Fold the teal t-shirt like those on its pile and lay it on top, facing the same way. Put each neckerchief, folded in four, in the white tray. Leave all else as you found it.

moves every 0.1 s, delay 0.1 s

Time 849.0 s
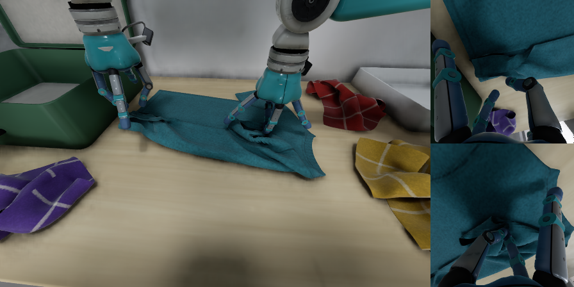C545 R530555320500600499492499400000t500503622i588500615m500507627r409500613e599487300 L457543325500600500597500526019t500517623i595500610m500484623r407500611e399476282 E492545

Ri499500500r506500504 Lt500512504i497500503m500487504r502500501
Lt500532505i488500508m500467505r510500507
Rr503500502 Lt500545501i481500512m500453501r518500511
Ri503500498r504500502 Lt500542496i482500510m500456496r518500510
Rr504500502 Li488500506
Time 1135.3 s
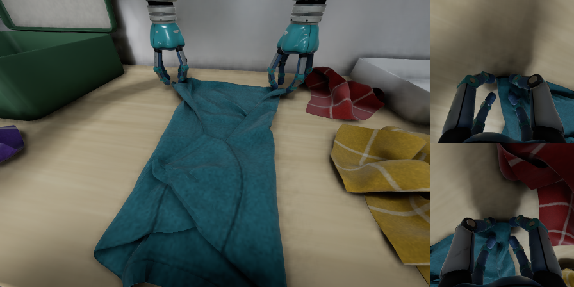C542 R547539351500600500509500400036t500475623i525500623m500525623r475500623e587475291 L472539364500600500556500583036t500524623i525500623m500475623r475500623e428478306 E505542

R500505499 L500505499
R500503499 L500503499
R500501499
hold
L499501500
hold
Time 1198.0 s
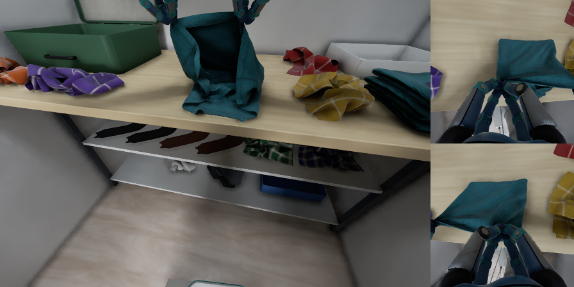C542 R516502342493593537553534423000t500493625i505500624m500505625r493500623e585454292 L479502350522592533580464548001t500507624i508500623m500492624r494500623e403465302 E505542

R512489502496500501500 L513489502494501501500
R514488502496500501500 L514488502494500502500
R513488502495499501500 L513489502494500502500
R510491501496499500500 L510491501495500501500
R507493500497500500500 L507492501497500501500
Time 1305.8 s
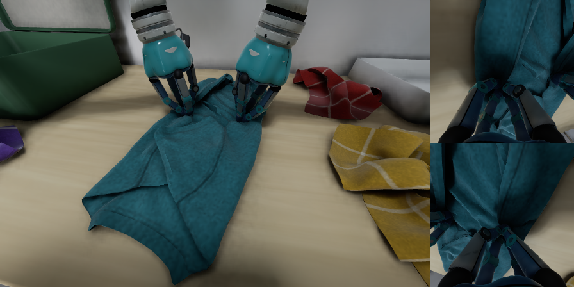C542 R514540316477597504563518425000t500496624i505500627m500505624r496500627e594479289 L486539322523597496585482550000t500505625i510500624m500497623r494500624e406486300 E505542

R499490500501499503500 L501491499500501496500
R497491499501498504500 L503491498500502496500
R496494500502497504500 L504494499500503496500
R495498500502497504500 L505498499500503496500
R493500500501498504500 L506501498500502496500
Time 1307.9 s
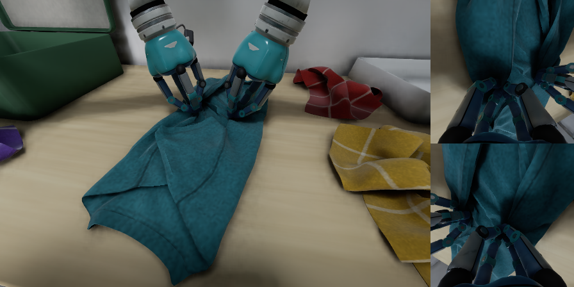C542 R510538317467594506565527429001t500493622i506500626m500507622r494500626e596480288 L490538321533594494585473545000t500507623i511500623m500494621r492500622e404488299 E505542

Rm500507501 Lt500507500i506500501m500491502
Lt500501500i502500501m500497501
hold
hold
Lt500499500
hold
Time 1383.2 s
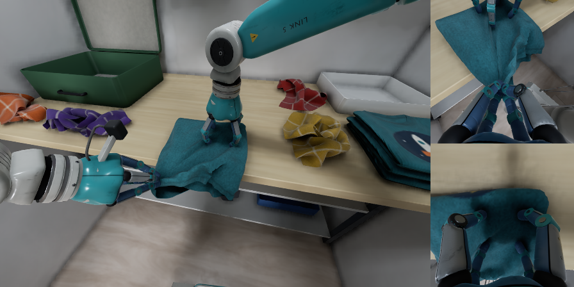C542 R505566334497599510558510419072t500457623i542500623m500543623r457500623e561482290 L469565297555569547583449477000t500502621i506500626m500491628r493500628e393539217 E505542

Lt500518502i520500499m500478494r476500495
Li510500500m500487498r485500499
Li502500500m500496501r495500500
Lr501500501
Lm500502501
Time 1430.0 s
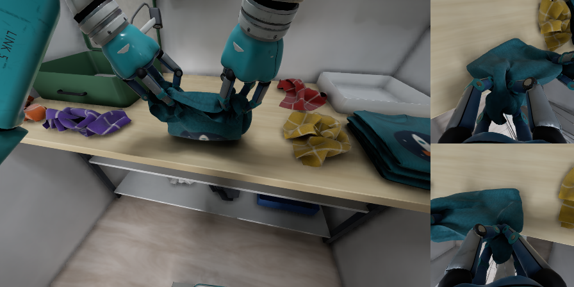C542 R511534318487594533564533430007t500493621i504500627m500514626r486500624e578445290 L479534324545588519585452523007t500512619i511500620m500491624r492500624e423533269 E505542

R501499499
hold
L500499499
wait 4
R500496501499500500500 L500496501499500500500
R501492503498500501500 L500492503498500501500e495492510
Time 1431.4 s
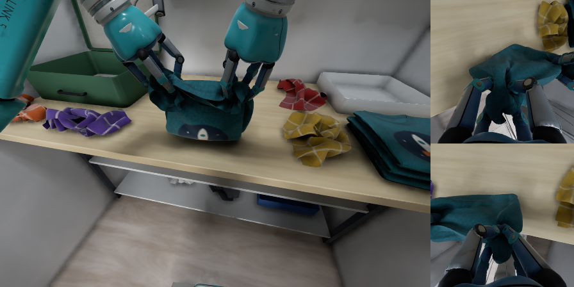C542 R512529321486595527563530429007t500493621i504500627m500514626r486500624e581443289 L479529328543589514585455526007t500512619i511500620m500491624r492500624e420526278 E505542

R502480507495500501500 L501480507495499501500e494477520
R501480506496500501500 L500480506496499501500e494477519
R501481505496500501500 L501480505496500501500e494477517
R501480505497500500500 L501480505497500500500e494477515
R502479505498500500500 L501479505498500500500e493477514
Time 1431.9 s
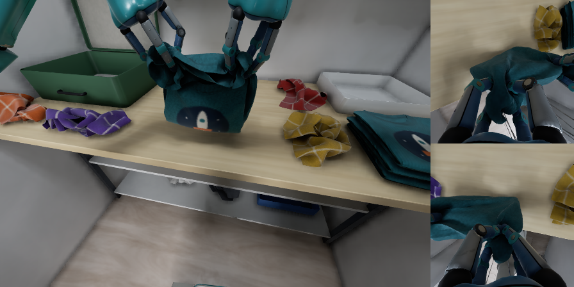C542 R512519325484597519563525426007t500493621i504500627m500514626r486500624e583441288 L480519332541591506586459530007t500512619i511500620m500491624r491500624e417513288 E505542

R501479504498500501500 L500479504498500500500e494477513
R501480503497500501500 L500479503497500501500e494477512
R501481502 L500481503e494477511
R501483502498500500500 L500483502498500500500e493479509
R500485501 L500485501e494483506
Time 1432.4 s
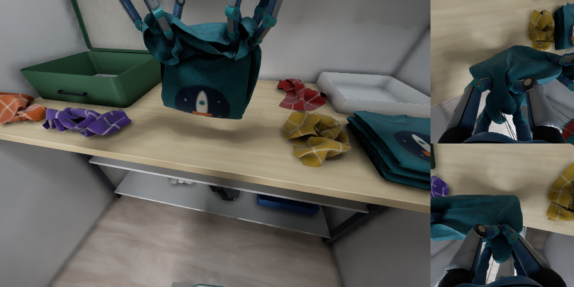C542 R513509327483597514563522425007t500493621i504500627m500514626r486500624e584438286 L481509334540592502587462531007t500512619i511500620m500491624r491500624e413501295 E505542

R500489500499500500500 L500489500499500500500e496488504
L500494500
hold
hold
hold
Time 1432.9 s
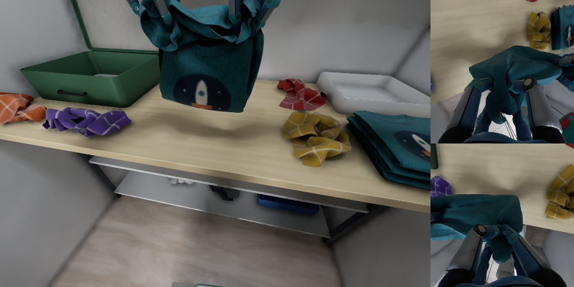C542 R513505328483598513563521425007t500493621i504500627m500514626r486500624e584437286 L481505335540592500587462532007t500512619i511500620m500491624r491500624e412495298 E505542

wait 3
R500496498 L499497498499500500500
R500494498499500500500 L499494497e495493501
R500492497498500501500 L499492496498500500500e494489502
R499491495497500501500 L498491496497500499500e495490502
R500490495497500500500 L499490496496501499500e496491502
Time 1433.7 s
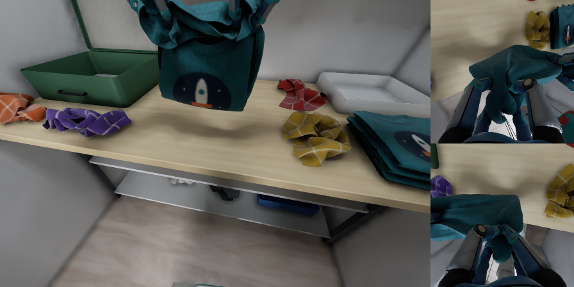C542 R513503328482598511563520425007t500493621i504500627m500514626r486500624e584436286 L481503334540592499587463533007t500512619i511500620m500491624r491500624e410493298 E505542

R499490496497500500500 L499490496497501499500e497490503
R499492496497500501500 L499492496498500500500e496491502
R500494497 L499493497498500500500e496492501
R501496498
hold
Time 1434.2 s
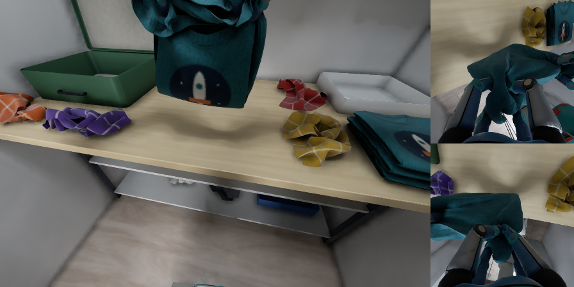C542 R513500326481598506562517424007t500493621i504500627m500514626r486500624e584435285 L480499332541591493587464534007t500512619i511500619m500491624r491500624e408488299 E505542

hold
hold
hold
B501500492
B502500478
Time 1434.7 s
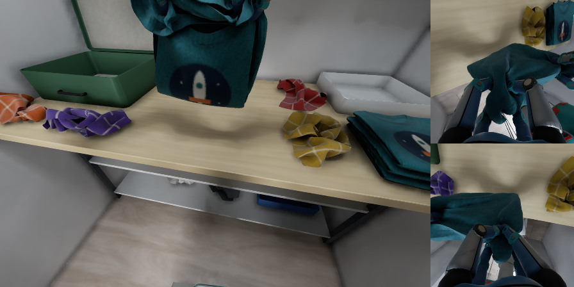C542 R513499326481598507562517424007t500493621i504500627m500514626r486500624e584435285 L480499332541591493587463534007t500512619i511500619m500491624r491500624e408487299 E505542

B503500461
Rt500511493i472500481m500471481r523500485 L502498499 B504498448
R502498499 B505496440
R501499500 Li471500477 B506495436
R501499500t500509495i475500484m500472483r521500488 L500499500500501500500 B506492437
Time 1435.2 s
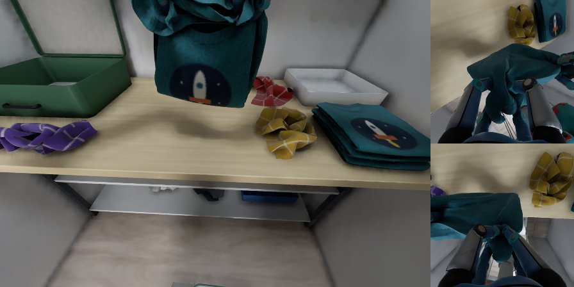C542 R513499326481598507562517424007t500493621i504500627m500514626r486500624e583435287 L481499333541591493587463534007t500512619i511500619m500491624r492500624e406487297 E505542

Rt500510494i473500482m500471481r523500486 B506490445
Rt500509495i475500484m500472483r521500488 L499498499500500500500 B505487457
B504485470
B502483480
B504482491
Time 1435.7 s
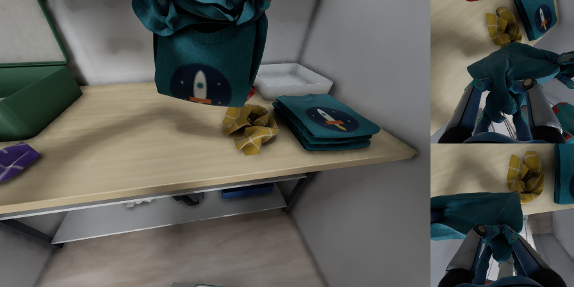C542 R513500326481598506562517424008t500493621i504500627m500514626r486500624e584435285 L481499332541591493587464533007t500512619i510500619m500491624r492500624e408487299 E505542

R499497497 L499498497 B513482491
Rr522500487 B527481494
R502501504499500500500 B542482503
R499501504 B553483505
B558484504
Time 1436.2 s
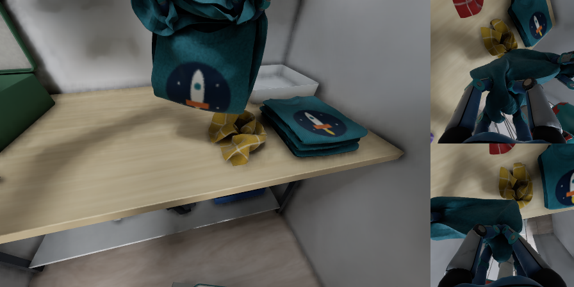C542 R513499326481598506562517424008t500493621i504500627m500514626r486500624e584435283 L480499332541591493587464533007t500512619i510500619m500491624r492500624e408487296 E505542

L499497497 B560484504
R501498498 B556484506
B548485509
B537484513
B523484518
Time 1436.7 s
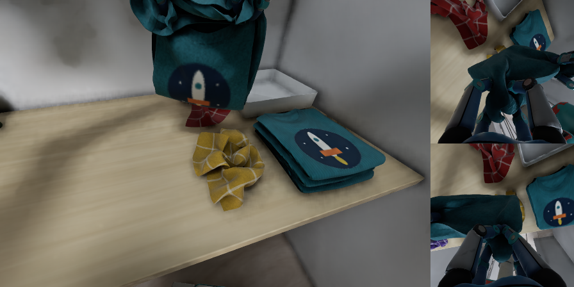C542 R512500326481598506563516424008t500493621i504500626m500514626r486500624e584435283 L480499332541591492587464533007t500512619i510500619m500491624r492500624e408487296 E505542

hold
hold
hold
hold
hold
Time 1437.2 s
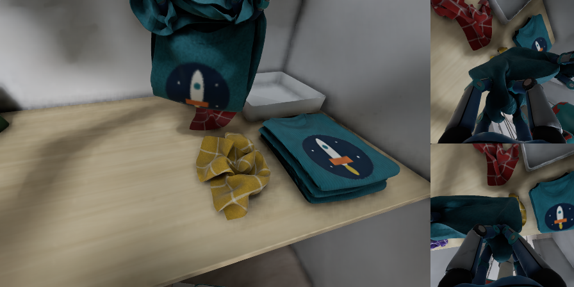C542 R512499326481598506563517424008t500493621i504500626m500514626r486500624e584435285 L480499332541591493587463533007t500512619i510500619m500491624r492500624e408487299 E505542

hold
hold
hold
hold
B500500500
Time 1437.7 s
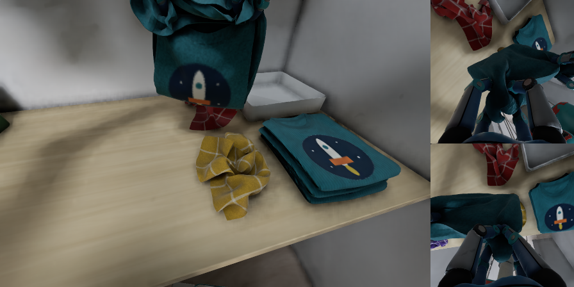C542 R513499326481598506563517424008t500493621i504500626m500514626r486500624e584435285 L480499332541591493587464533007t500512619i510500619m500491624r492500624e408487299 E505542

hold
hold
hold
L500500502
hold
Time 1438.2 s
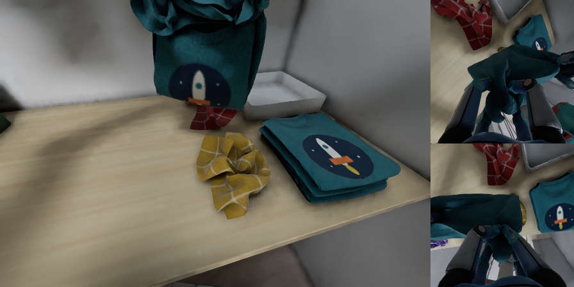C542 R513499326481598506563517424008t500493621i504500626m500514626r486500624e584435285 L480499332541591493587464533007t500512619i510500619m500491624r492500624e408487299 E505542

hold
hold
hold
hold
hold
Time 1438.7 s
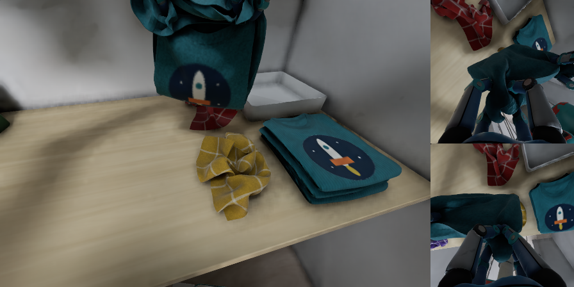C542 R513499326481598506563517424008t500493621i504500626m500514626r486500624e584435285 L480499332541591493587464533007t500512619i510500619m500491624r492500624e408487299 E505542

hold
hold
hold
hold
hold
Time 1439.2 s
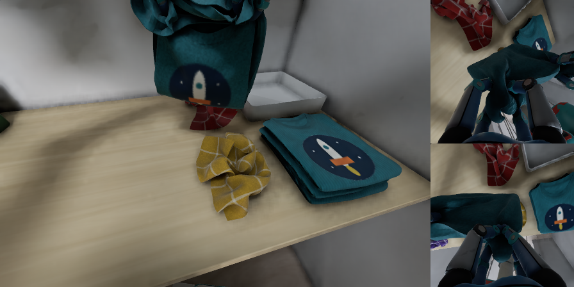C542 R513499326481598506563517424008t500493621i504500626m500514626r486500624e584435285 L480499332541591493587464533007t500512619i510500619m500491624r492500624e408487299 E505542

hold
hold
hold
hold
hold
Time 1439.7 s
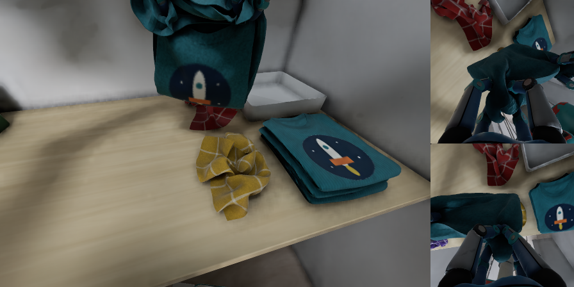C542 R513499326481598506563517424008t500493621i504500626m500514626r486500624e584435285 L480499332541591493587464533007t500512619i510500619m500491624r492500624e408487299 E505542

hold
hold
Re497493498
Re492482494
R499498498e489477492
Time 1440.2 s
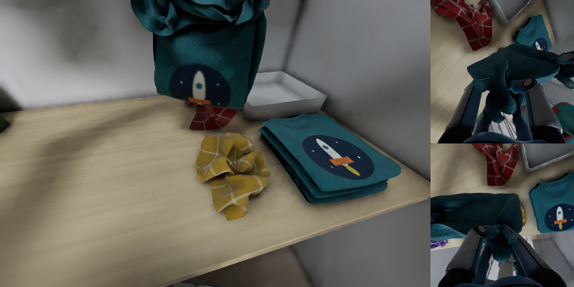C542 R513499326481598506563517424008t500493621i504500626m500514626r486500624e584434285 L480499332541591493587464533007t500512619i510500619m500491624r492500624e408487299 E505542

Re487477491
Re486478491
Re485480491
Re485482491
R500498499
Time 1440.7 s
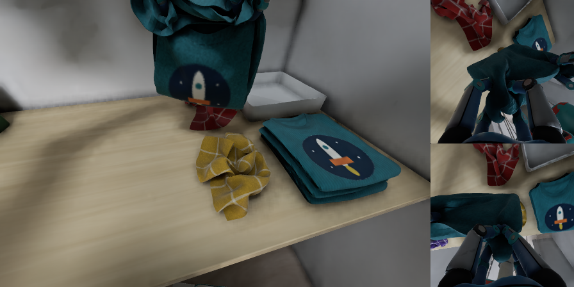C542 R512500326482598506563517424008t500493621i504500626m500514626r486500624e576422280 L480499332541591493587464533007t500512619i510500619m500491624r492500624e408487299 E505542

hold
hold
hold
R504498498500499500500 L503498497
R508498496499499500500 L507498494499499500500e500496501
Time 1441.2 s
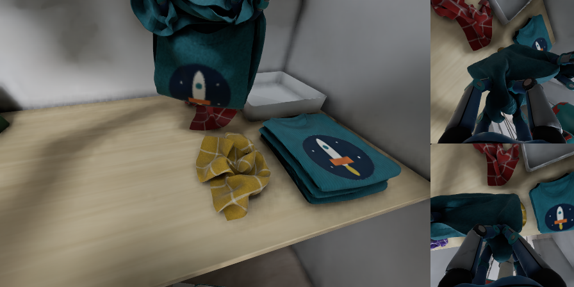C542 R513499326481598506563517424008t500493621i504500626m500514626r486500624e574420279 L480499332541591493587464533007t500512619i510500619m500491624r492500624e408487299 E505542

R513499495499498500500 L512498492499498499500e499493502
R516499494498497500500 L515498491499497499500e502495502
R518498493498497499500 L518499489498497499500
R520498493498497499500 L521499488498497499500
R522499493498496499500e515498495 L521499488498496500500
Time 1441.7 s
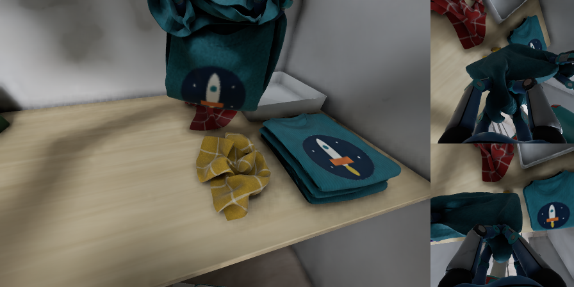C542 R521499323482598502566514427008t500493621i504500626m500514626r486500624e581419278 L489499328543590492585463538007t500512619i510500619m500491624r492500624e410486300 E505542

R522499493498496499500 L520498488498496499500
R521498493498497500500 L520498488498497499500
R520498492497497500500 L521499488497497499500
R521499492497496499500 L521499488497496499500
R521499493498496499500t500509494 L520499488498496499500
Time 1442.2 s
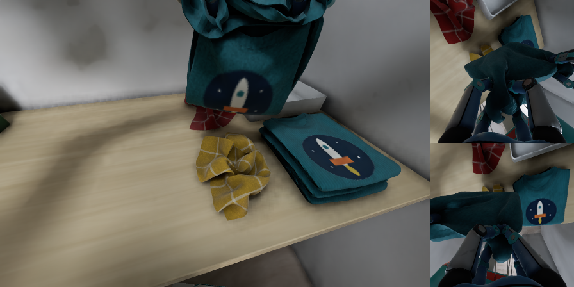C542 R532499319483598497571510431008t500493621i504500627m500514626r486500624e590419275 L500499322544589491581464546007t500512619i510500619m500491624r492500624e417486302 E505542

R521499493498496499500 L520498488498497499500
R521498492498496499500 L521498488498497499500
R521498493498496500500 L521499488498496499500
R521499493497497500500 L520499488498496499500
R521499493497497499500 L520499488498496499500
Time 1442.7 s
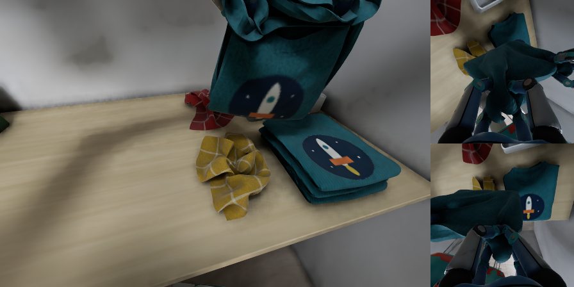C542 R544499316484598492576507436008t500493621i504500627m500514626r486500624e599420272 L511499315546588490578465553007t500512619i510500619m500491624r492500624e425487303 E505542

R521499492498496499500e512499492 L521499488498497499500e517504499
R521499492498496499500 L521498488498497499500
R521498493498496499500 L520498488498496499500
R519498494498497499500 L518499489498496499500
R517499494498497500500 L516499490498497499500
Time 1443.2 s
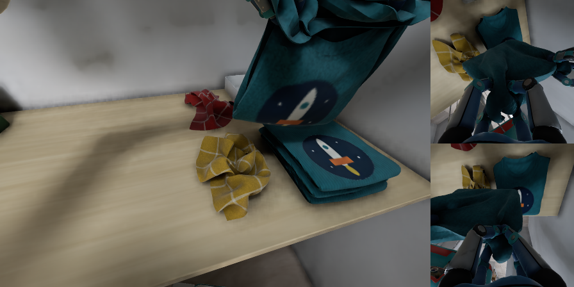C542 R556500312486598487581504441007t500493621i504500627m500514626r486500624e606421268 L523499309548587490573466559007t500512619i510500619m500491624r492500624e434488302 E505542

R513499495 L513499492498498499500
R509499496499498499500 L509498494
R505498497499499499500 L504498496
R501498499 L500498499500499500500
hold
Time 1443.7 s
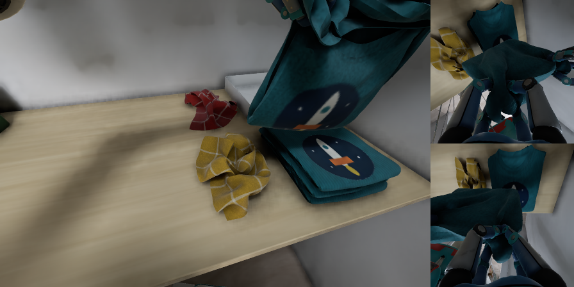C542 R561500310487598484583502444007t500493621i504500627m500514626r486500624e610422265 L528500306549586489571467562007t500512619i510500619m500491624r492500624e439488302 E505542

L500499499
hold
hold
R500498499
hold
